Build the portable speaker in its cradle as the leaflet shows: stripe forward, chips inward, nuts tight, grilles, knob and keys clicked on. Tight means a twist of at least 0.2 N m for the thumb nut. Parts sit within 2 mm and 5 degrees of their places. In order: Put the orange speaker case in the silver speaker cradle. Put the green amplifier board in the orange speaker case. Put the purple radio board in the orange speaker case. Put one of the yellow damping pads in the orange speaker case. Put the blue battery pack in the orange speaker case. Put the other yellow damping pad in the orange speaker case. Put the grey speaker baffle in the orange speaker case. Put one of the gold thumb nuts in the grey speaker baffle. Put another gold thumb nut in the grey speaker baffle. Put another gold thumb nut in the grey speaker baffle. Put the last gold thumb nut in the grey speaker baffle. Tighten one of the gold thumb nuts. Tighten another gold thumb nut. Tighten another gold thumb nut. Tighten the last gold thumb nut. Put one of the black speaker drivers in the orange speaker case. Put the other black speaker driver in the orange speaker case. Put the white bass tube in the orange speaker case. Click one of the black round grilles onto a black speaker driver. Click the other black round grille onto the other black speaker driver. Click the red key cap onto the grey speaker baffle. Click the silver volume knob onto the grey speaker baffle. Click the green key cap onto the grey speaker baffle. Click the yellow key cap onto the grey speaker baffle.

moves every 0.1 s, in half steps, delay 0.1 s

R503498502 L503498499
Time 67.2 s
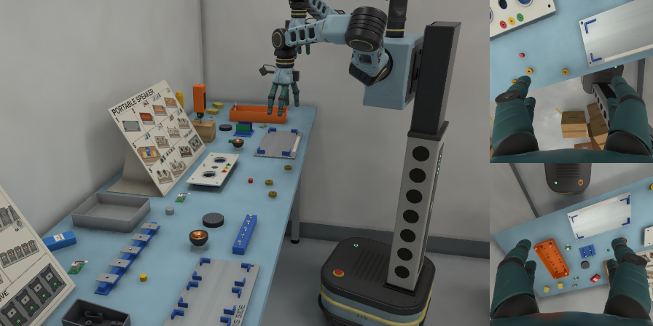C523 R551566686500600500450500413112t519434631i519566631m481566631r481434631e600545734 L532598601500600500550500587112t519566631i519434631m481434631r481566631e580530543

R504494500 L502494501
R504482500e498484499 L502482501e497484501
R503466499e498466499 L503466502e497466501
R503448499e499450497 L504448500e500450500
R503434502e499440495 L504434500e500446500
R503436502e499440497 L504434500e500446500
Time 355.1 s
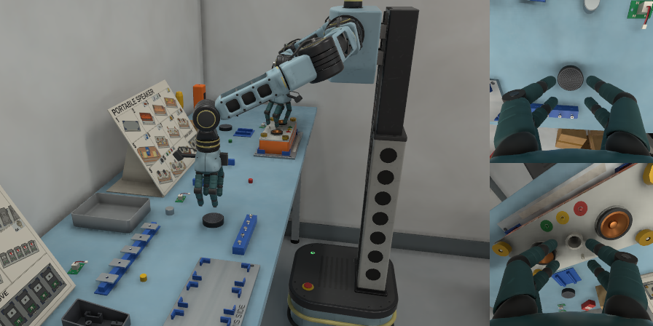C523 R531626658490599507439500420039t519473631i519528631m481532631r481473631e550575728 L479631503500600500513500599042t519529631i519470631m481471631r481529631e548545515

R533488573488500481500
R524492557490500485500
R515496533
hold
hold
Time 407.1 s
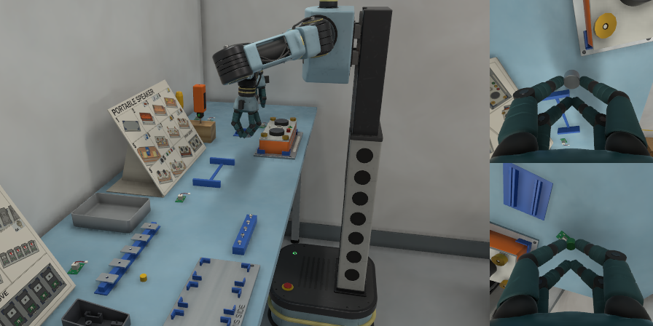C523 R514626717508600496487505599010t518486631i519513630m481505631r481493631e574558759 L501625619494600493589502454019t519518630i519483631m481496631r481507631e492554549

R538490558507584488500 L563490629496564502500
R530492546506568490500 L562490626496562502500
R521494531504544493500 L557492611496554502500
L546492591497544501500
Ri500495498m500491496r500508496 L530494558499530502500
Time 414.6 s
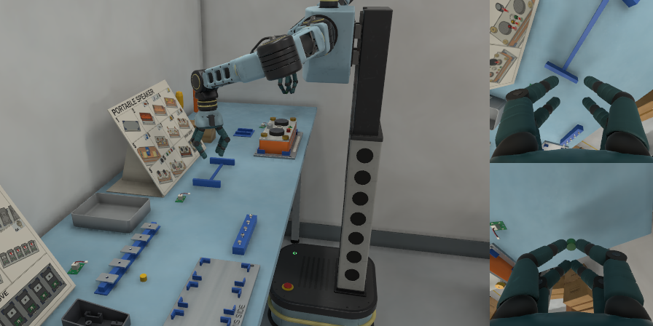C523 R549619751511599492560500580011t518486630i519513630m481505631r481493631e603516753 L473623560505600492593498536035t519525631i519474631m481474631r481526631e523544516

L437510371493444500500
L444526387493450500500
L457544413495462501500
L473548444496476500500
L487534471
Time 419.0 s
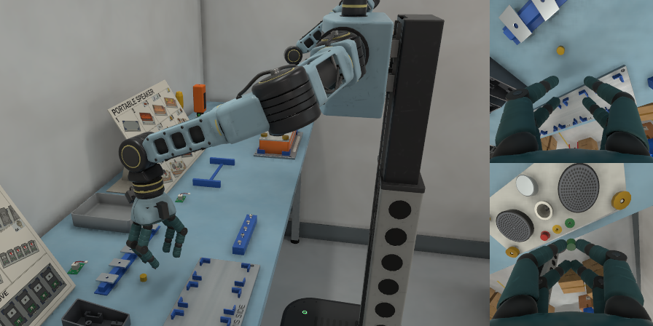C523 R550619655511599492561500579011t518486630i519513630m481505631r481493631e603516656 L458631437510599490571500571035t519525631i519474631m481474631r481526631e520546421

L504500498
hold
hold
hold
R498524503 L489514503500494500500t500496500i500504500m500504500r500496500
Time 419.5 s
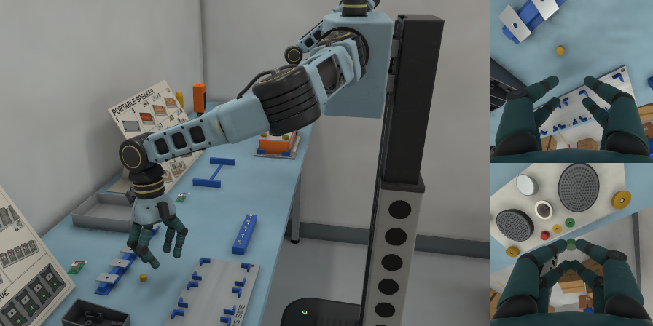C523 R550619655511599492561500579011t518486630i519513630m481505631r481493631e603516656 L459631437510599490571500571035t519525631i519474631m481474631r481526631e520546421

R497542505 L476532504500488500500t500499500i500502500m500502500r500498500
R498542503 L461552507500482500500t500497500i500504500m500504500r500496500
R499526502 L453564512500478500500i500502500m500502500
R500510500500498500500t500502500i500495498m500493497r500506498 L462560510500482500500t500499500i500501500m500501500r500499500
L478552505499488502500t500499500i500502500m500502500r500498500
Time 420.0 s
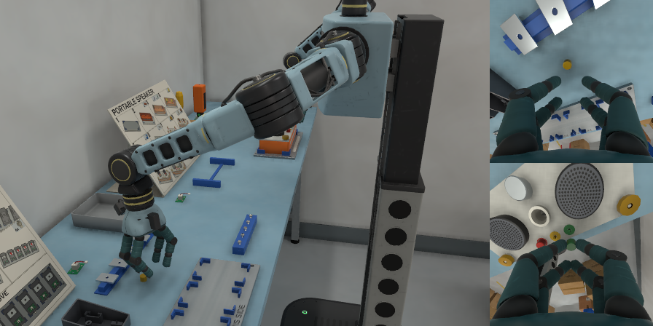C523 R549625656511599491561500579011t518486630i519513630m481505631r481493631e601519658 L452639438512599491563499577028t519522631i519478631m481478631r481522631e514549426

R503500499 L492540502i500501500m500501500r500499500
Ri500497499m500494497 L500532500
L500520500
Lr500501500
hold
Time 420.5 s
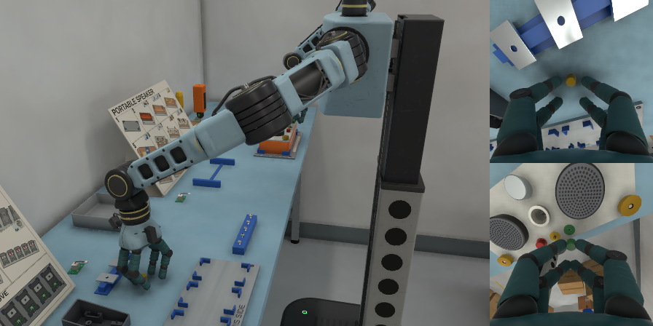C523 R550625656511599492560500580011t518486631i519513630m481505631r481492631e601520658 L450646439511599491560500580026t519521631i519479631m481479631r481521631e509553430

Li500499500
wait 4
R499498497 Li500499501
hold
hold
hold
R489506503 L503500499t500496500i500504500m500504500r500495500
R480512506 L503498499i500505500
R481512508 Lt500495500m500504500
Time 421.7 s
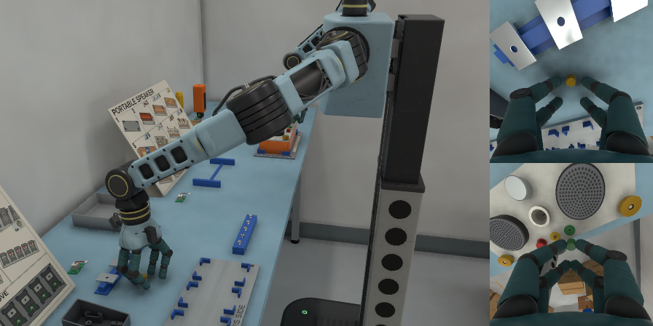C523 R549625656511599491560500580011t518486631i519513630m481505631r481492631e600520659 L450646439511599491560500580026t518521631i519479631m481479631r481521631e509553430

R490508505 Lt500496500i500505500m500504500r500495500
R498512503 Lt500496500i500505500m500504500r500495500
R502516501 Lt500495500i500505500m500504500
R503516499 Lt500495500i500505500m500504500r500495500
L501498498t500501500i500501500m500504500r500495500
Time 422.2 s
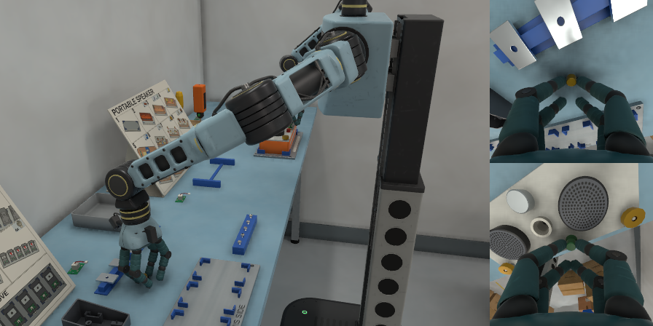C523 R546628657511599492560500580011t518486631i519513630m481505631r481492631e599523660 L450646439511599491560500580013t518514631i519485631m481485631r481514631e509553430

Lt500501500m500504500r500495500
Li500500499m500504500r500495500
Lm500504500r500495500
Lm500504500r500495500
Lt500499500i500501500m500501500r500499500
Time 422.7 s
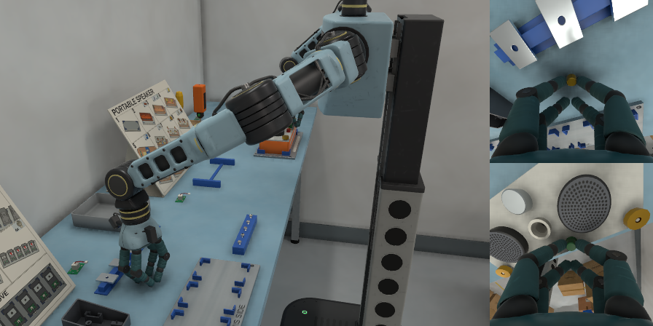C523 R546629657511599492560500580011t518486631i519513630m481505631r481492631e598524660 L450646438511599491560500580013t518515631i519485631m481491631r481507631e509553430

Lt500495498i500507498m500505498r500495497
Rt500501500i500498500m500497499r500503499 Lt500492497i500512496m500509495r500491495
Rt500501500i500501500m500499500r500500499 Li500511496
Rt500498500i500502500m500502500r500498500
Rt500495500i500504500m500504500r500496500 Lm500508497
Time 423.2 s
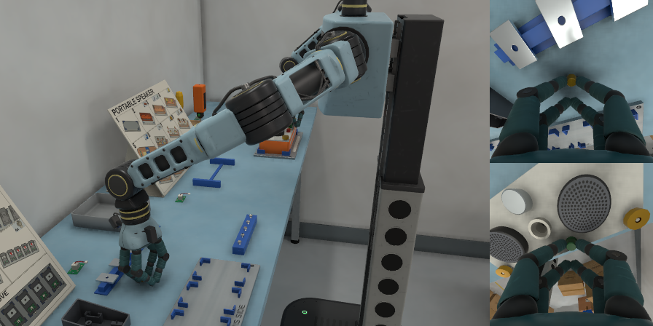C523 R546629657511599492560500580012t518486631i519514631m481505631r481492631e598524660 L450646438511599491560500580010t518513631i519487631m481493630r481505630e509553430

Rt500490500i500509500m500514500r500488500
Rt500493500i500507500m500515500
Rt500498500i500503501
Rt500501500
hold
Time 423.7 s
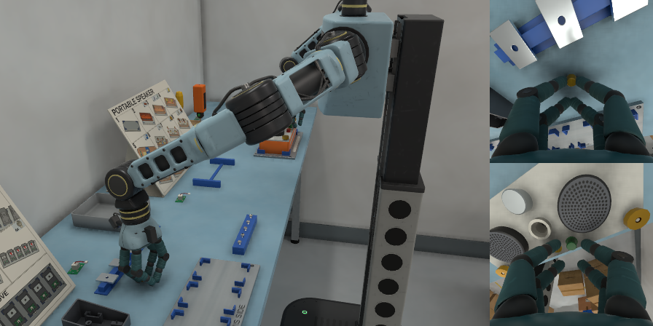C523 R546629657511599492560500580027t518478631i519521631m481519632r481481631e598524660 L450646438511599491560500580010t518513631i519487631m481493630r481505630e509553430

R504500498
R505492496
R505478496
R504474498
R501480498
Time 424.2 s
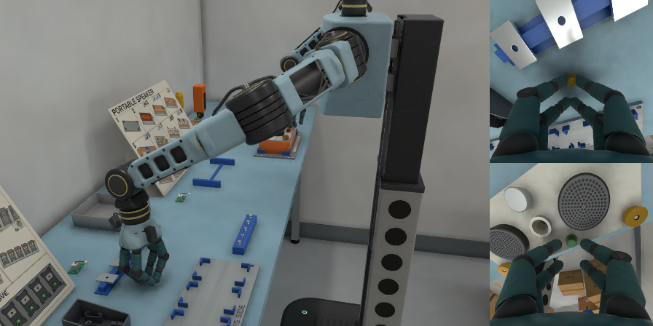C523 R547627656511599492560500580025t518479631i519521632m481521631r481479631e599523660 L450646439511599491560500580010t518513631i519487631m481493630r481505630e509553430

hold
hold
hold
R503500499
Rt500505500i500494500m500494500r500505500
hold
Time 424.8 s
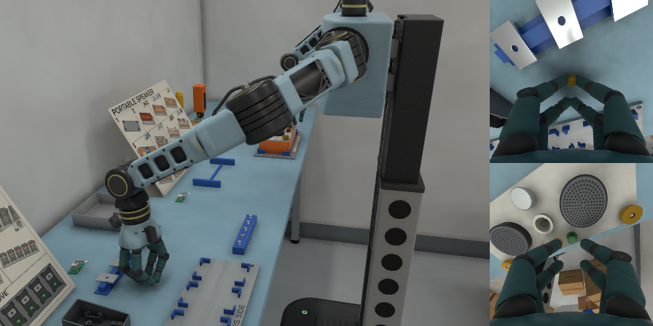C523 R547626656511599492560500580025t518479631i519520632m481521631r481479631e599522659 L450646439511599491560500580010t518513631i519487631m481493630r481505630e509553430

Rt500505500i500494500m500494500r500505500
Rt500505500i500494500m500494500r500505500
Rt500505500i500494500m500494500r500505500
Rt500505500i500494500m500494500r500505500
Rt500505500i500494500m500494500r500505500
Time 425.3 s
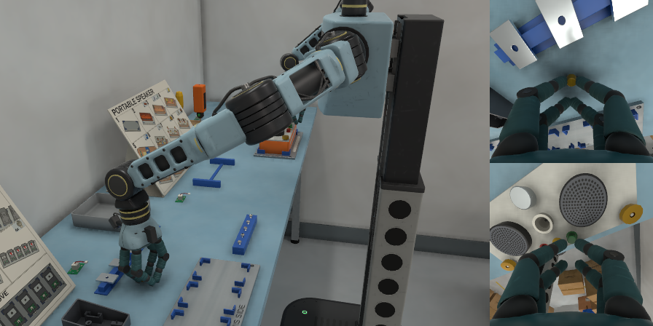C523 R547626656511599492560500580008t518488631i519511632m481512632r481487631e599522659 L450646438511599491560500580010t518513631i519487631m481493630r481505630e509553430

Rt500505500i500494500m500494500r500505500
Rt500505500m500494500r500505500
Rt500505500r500505500
Rt500502499i500495498m500496498r500503499
R502504501t500508496i500486493m500487493r500512494
R502512501t500514493i500477488m500478488r500521489
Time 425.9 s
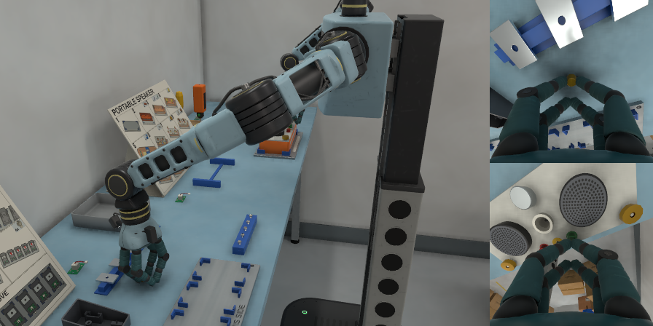C523 R547626656511599492560500580000t518494632i519507632m481506632r481492632e599522659 L450646438511599491560500580010t518513631i519487631m481493630r481505630e509553430

R503516499t500519490i500472482m500473483r500527483
R503518499t500518490
Rr500526484
Rt500515493i500477487m500478488r500522488
R503514499t500511495i500482491m500484491r500516492
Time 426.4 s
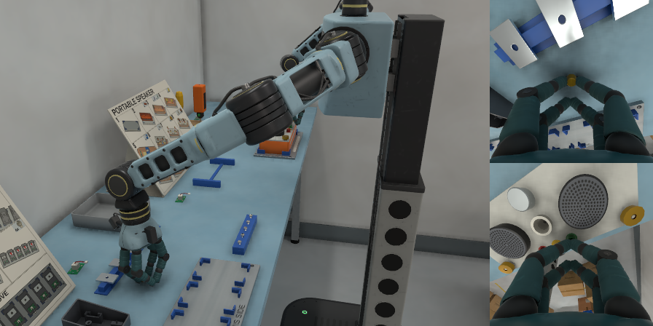C523 R547627656510599492560500580000t518495631i519504631m481504631r481494631e599522660 L451646438511599491560500580010t518513631i519487631m481493630r481505630e509553430

Rt500506498i500489496m500490496r500510496
Ri500490496m500491496r500508496
R503514499497500498500
Rm500490495r500510496
Rt500508496i500489495m500489494r500512495
R503508499t500507497i500491496m500491495r500510496
R503500499t500499499i500500499m500500498r500501498
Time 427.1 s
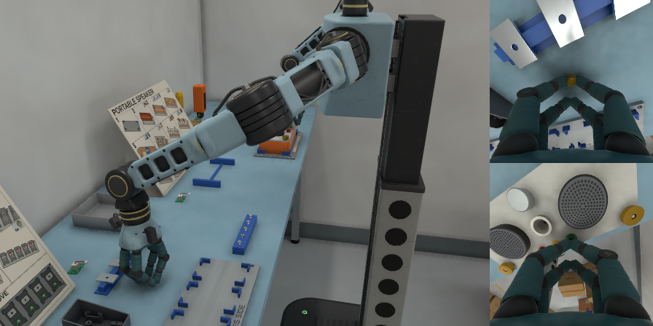C523 R547627656510599493561500580000t518493631i519504631m481504631r481493631e599523660 L451646438511599491560500580010t518513631i519487631m481493630r481505630e509553430

Rt500491500i500510501m500510500r500492500
R503510499t500489500i500513501m500513500r500489500
R504516498i500514501
Ri500514501
Ri500515502
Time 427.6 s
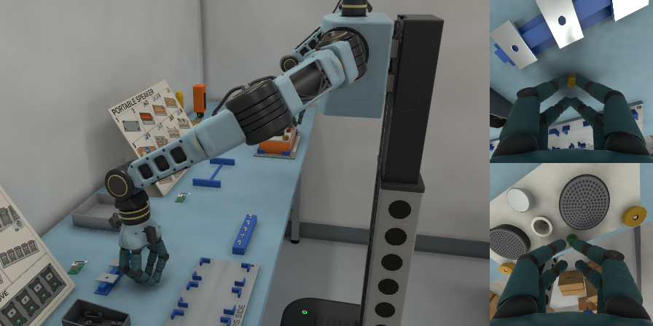C523 R546628656511599492560500580010t518484631i519510629m481515631r481485631e599523660 L450646438511599491560500580010t518513631i519487631m481493630r481505630e509553430

Ri500515504
R503508502i500509503
Ri500499501
Ri500495500
hold
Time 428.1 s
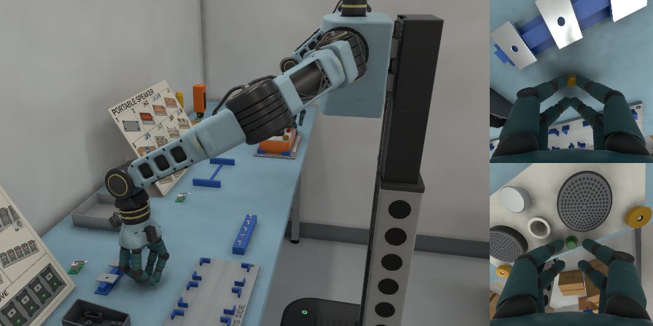C523 R547629656511599491560500580025t518482631i519523631m481518631r481482631e598524660 L450646439511599491560500580010t518513631i519487631m481493630r481505630e509553430

Rt500504500i500494500m500495500r500504500
Ri500495500
Rt500502499i500498499m500498499r500503499
Rt500502499i500497499m500498499r500503499
R501496498t500501500i500498500m500499500r500501500 Lt500495498i500511495
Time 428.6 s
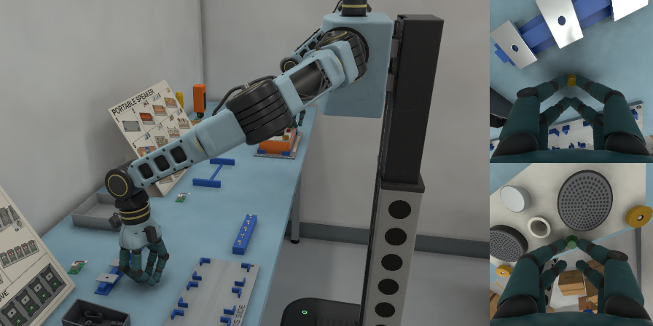C523 R547629656511599491560500580014t518486631i519516631m481514631r481485631e598524660 L450646438511599491560500580010t518513631i519487631m481493630r481505630e509553430

R500492500i500498500r500501500
R502490501m500499500
Rm500499500r500501500
R503496499t500501500m500498500r500502500
hold
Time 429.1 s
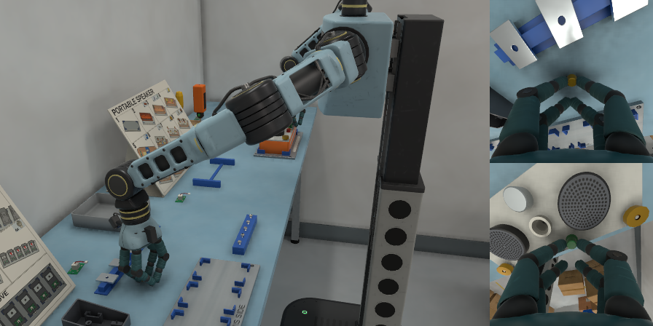C523 R547628656511599491560500580013t518486631i519515631m481513631r481487631e598523660 L450646438511599491560500580010t518514631i519488630m481493630r481505630e509553430

Ri500497500
Rt500502500
Rt500502499
Ri500498499
hold
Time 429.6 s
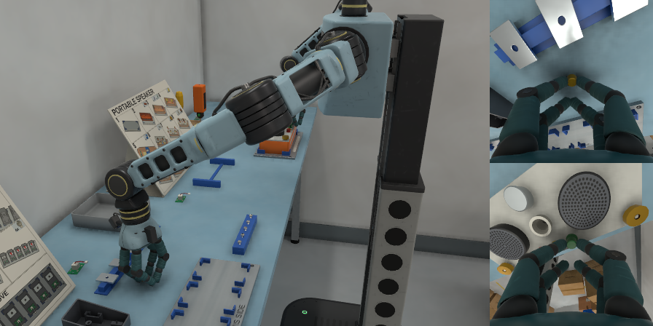C523 R547628656511599491560500580012t518486631i519515632m481512631r481488631e598523660 L450646438511599491560500580010t518514631i519488630m481493630r481505630e509553430

R503500499
Rt500501500
hold
hold
R501494503t500504499i500494498m500496499r500504499
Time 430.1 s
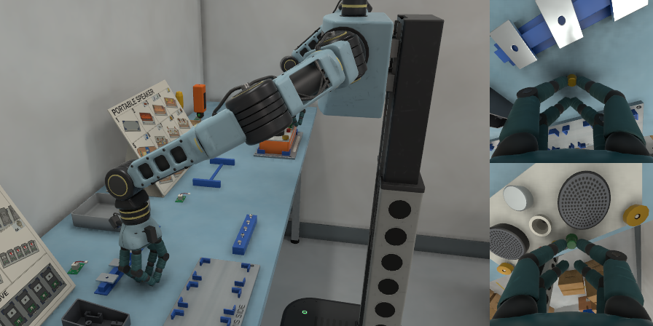C523 R547628656511599491560500580012t518486631i519515631m481512631r481488631e598523660 L450646438511599491560500580010t518514631i519488630m481493630r481505630e509553430

R498488503t500507497i500490496m500492496r500508496
R498488503i500489496
Rt500507497i500489496m500494497r500506497
R502496501t500506498r500504499
Rm500496499
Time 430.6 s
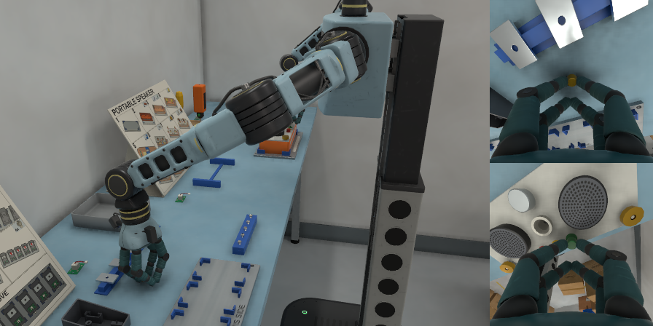C523 R546627657511599491560500580010t518488630i519514631m481507628r481493628e599522660 L450646438511599491560500580010t518514631i519488630m481493630r481505630e509553430

hold
hold
R504500498
R505500496 Lt500494498i500509496
hold
R504502498
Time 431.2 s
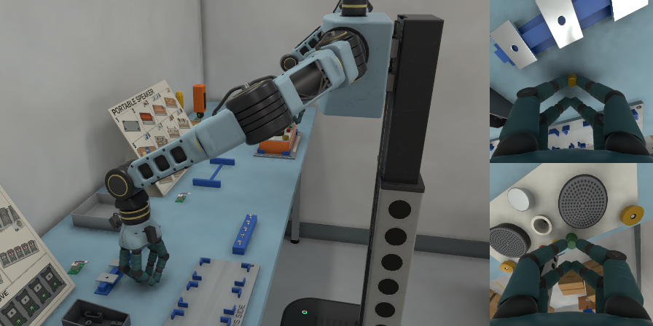C523 R547627656511599491560500580010t518488631i519514631m481506629r481493629e599522660 L450646438511599491560500580010t518514631i519488630m481493630r481505630e509553430

R501510498
R501518498
R503516499
R503510499
hold
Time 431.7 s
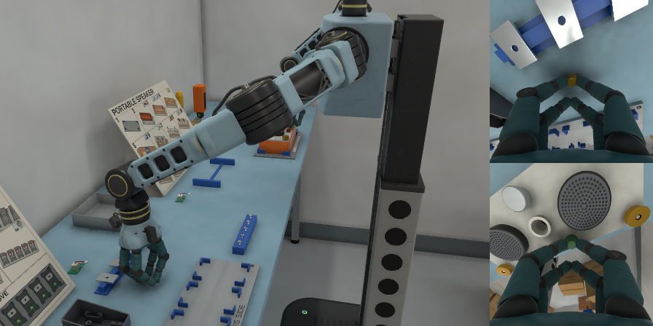C523 R547629656511599491560500580010t518488631i519514631m481506629r481493629e598523660 L450646438511599491560500580010t518514631i519488630m481493630r481505630e509553430

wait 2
Rt500503499i500495498m500498499r500502499
Rt500499500i500499500m500499500r500499500
Rt500498500i500502500m500502500r500498500
Rt500496500i500504500m500504500r500496500
Rt500493500i500508500m500510501r500490501
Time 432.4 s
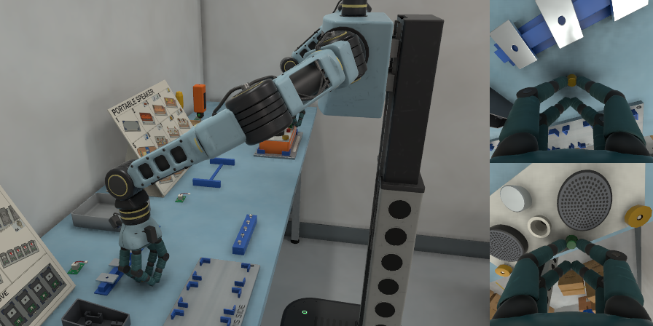C523 R547629656511599491560500580013t518486631i519515631m481507629r481492629e598524660 L450646438511599491560500580010t518514631i519488630m481493630r481505630e509553430

Rt500493500m500511501r500489501
Rt500496500i500504500m500510501r500491501
Ri500501500m500506501r500494501
R502492501m500504501
R502480501
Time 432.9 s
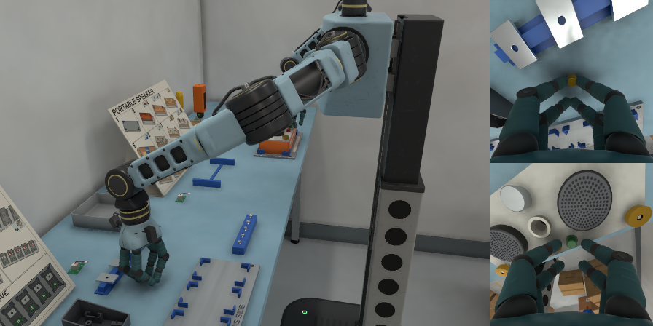C523 R547629656511599491560500580026t518479631i519522631m481519630r481481630e598524660 L450646438511599491560500580010t518514631i519488630m481493630r481505630e509553430

R502474501
R503480499
hold
hold
hold
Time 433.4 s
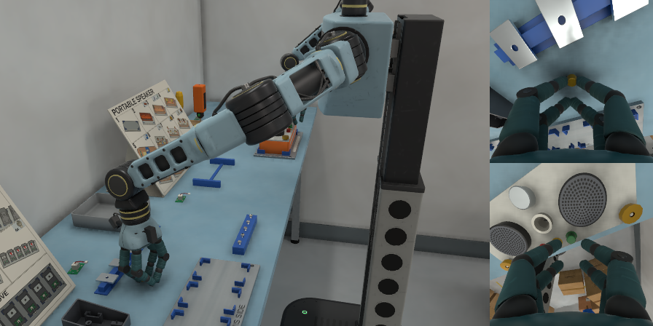C523 R547626656511599491560500580026t518479631i519522631m481521631r481480631e599521659 L450646438511599491560500580010t518514631i519488630m481493630r481505630e509553430

Rt500505500i500495500m500495500r500504500
hold
Ri500495500r500504500
Rt500505500i500495500m500495500r500504500
Rt500505500i500495500m500495500r500504500
Rt500505500i500495500m500495500r500504500
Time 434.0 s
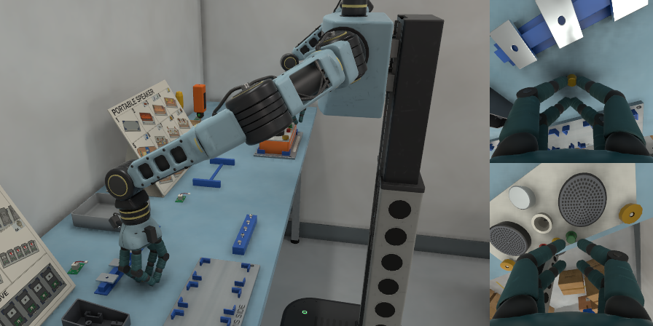C523 R547626656511599491560500580014t518485631i519515631m481515631r481484631e599521659 L450646438511599491560500580010t518514631i519488630m481493630r481505630e509553430

Rt500505500i500495500m500495500r500504500
Rt500505500i500495500m500495500r500504500
Rt500505500i500495500m500495500r500504500
Rt500505500i500495500m500495500r500504500
Ri500495500m500495500r500504500
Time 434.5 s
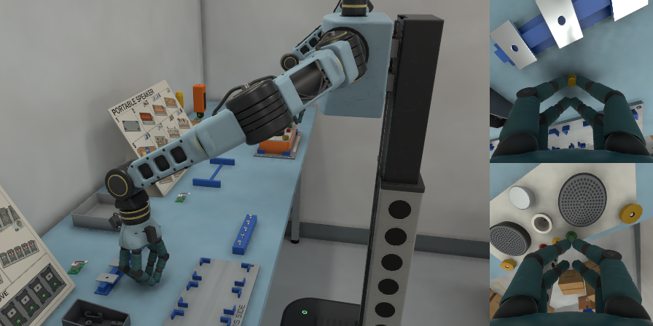C523 R547626656511599491560500580000t518493631i519509631m481508631r481490631e599521659 L450646438511599491560500580010t518514631i519488630m481493630r481505630e509553430

R503506499m500497500r500504500
R503514499t500501500i500498499m500499500r500500501
R503520499t500507497i500490495m500491496r500508496
R502520501t500514493i500479489m500481489r500519490
R502518501t500515492i500478488m500480488r500520489
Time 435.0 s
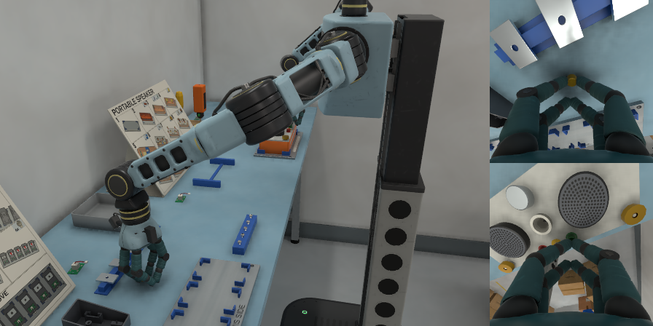C523 R547627656511599491560500580000t518494632i519507632m481505631r481492631e599522660 L450646438511599491560500580010t518514631i519488630m481493630r481505630e509553430

Rt500516492i500477487m500480488r500520489
Ri500476487m500479488r500521489 L500498504500500500500
R502516501498500499500t501517491i500474486m500478487r500522488
Rt501518490i500473484m500477486r500523486
hold
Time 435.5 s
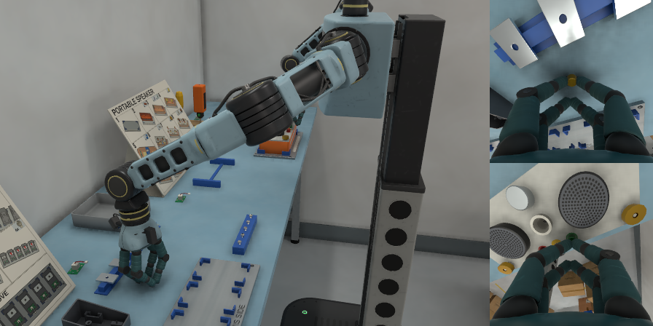C523 R547627656510599493561500580000t518494631i519508631m481504630r481493631e599523660 L450646438511599492560500580010t518514631i519488630m481493630r481505630e509553430

Rt501519489i500471483m500475484r500525485
Rt501520489i500470482m500474483r500526484
R503510502t501517490i500473484m500478485r500523486
R503500502t501506496i500487493m500491494r500510494
Rt501493499i500504498m500508499r500494499
R502510501t500488500i500511500m500514501r500489501
R502514501t500487500i500513500r500489501
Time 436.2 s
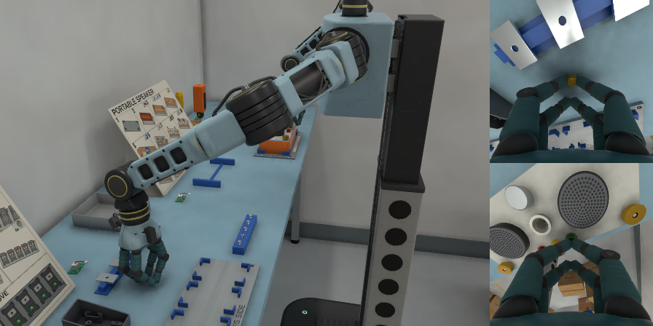C523 R547627656511599492561500580000t518493630i519507630m481505630r481493630e599522660 L450646439511599491560500580010t518514631i519488630m481493630r481505630e509553430

R503512499t500490501i500512501
Rt500497501i500506501
Ri500501500
Rt500502500i500499500
Ri500498500
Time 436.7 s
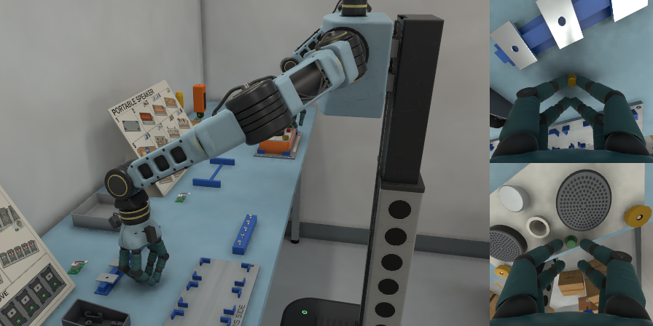C523 R547629656511599492561500580022t518482631i519519631m481518631r481482631e598524660 L450646439511599491560500580010t518514631i519488630m481493630r481505630e509553430

Rt500505500i500495500m500496500r500504500
hold
Ri500496500r500504500
Rt500502499m500497499
Rt500501499m500499500
R500496500i500499500
R500490500t500501500 Lt500493497i500509497
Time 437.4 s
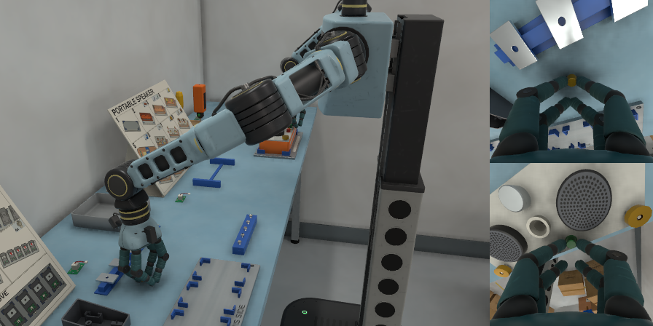C523 R547629656511599492560500580013t518486631i519515631m481513631r481486631e598524660 L450646439511599491560500580010t518514631i519488630m481493630r481505630e509553430

Ri500498500
hold
Ri500499500
hold
hold
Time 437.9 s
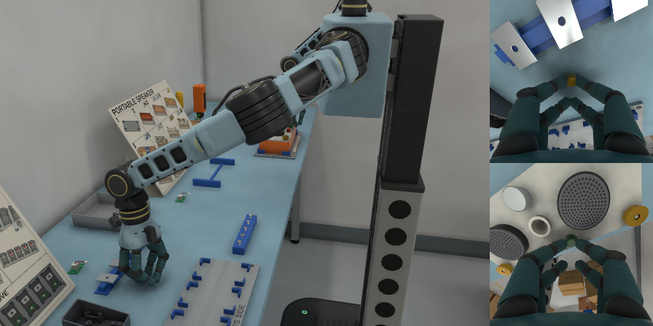C523 R547628656511599492560500580011t518487631i519514631m481513631r481486631e598523660 L450646439511599491560500580010t518513630i519487631m481493630r481505630e509553430

Rt500492500i500507500m500508500r500493500 L503478499
R501496498 L507454504t500495499
R497482493502498501500 L515428525500502500500
R488466486501496503500t500498500m500503500 L528416550500504500500
R468452467503490507500 L544428582500506500500
R448446447505486508500i500501500 L557450607501508498500
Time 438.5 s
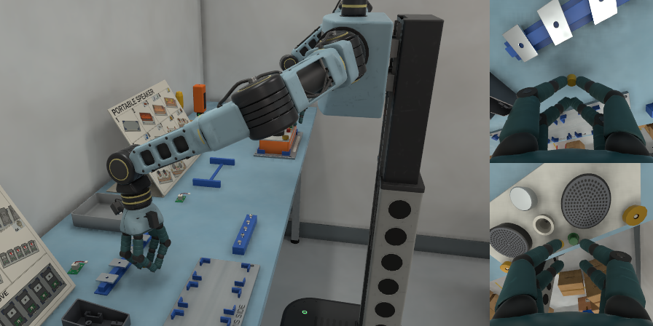C523 R546626655511599492560500580025t518479631i519520631m481521631r481480631e599522660 L452637442511599491561501579010t518513631i519487631m481493630r481505630e512549426

R432442431505482510500 L566470624501508498500
R423440426505480510500 L567478629501510498500
R423438423505480510500 L568480632501510498500e480496514
R424440424505480510500 L569482633501510498500e470500522
R435446433505482510500 L571482634501510498500
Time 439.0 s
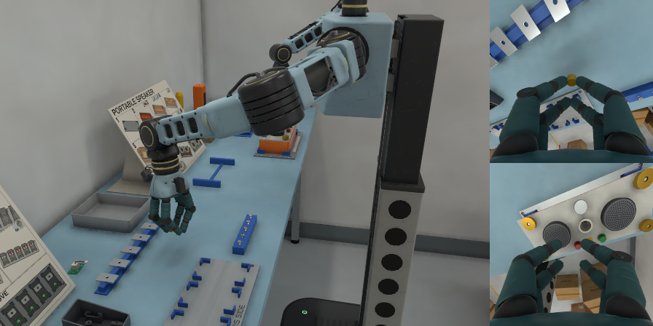C523 R533614643505600497550500587026t518479631i519521631m481521631r481479631e597525661 L464629465510599490566501575010t518513631i519487631m481493630r481505630e514548425

R446456446504484509500 L571482634501510498500
R465472465503490507500 L572482632501510498500
L570482631501508498500
R495494492 L570482631503508499500
L570482631503510499500
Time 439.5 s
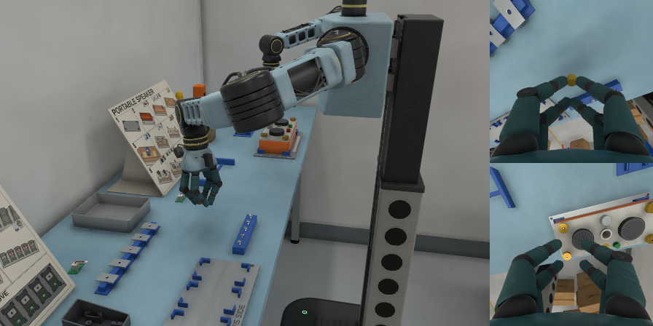C523 R523606633500600500541500591026t518479631i519521631m481521631r481479631e591535664 L477626492509599489571501570010t518513631i519487631m481493630r481505630e505549432

L570482631503510499500
L570482631501510498500e438516598
L569482630501510498500e441514609
L569482630500510500500
L570482628500510500500
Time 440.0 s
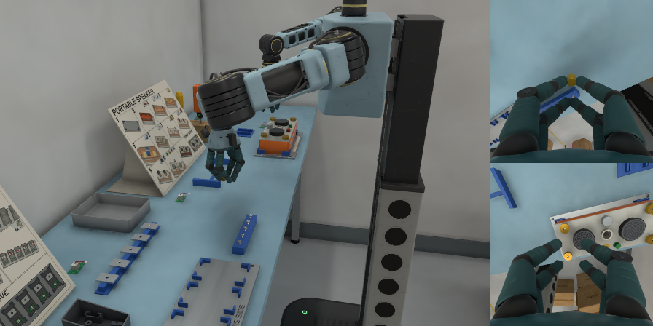C523 R522606633500600500541500591026t518479631i519521631m481521631r481479631e590535664 L490622519509599489575500566010t518513631i519487631m481493630r481505630e493553450

L569482626502510501500
L563484613503508499500
L551486594503506499500
L534490560
hold
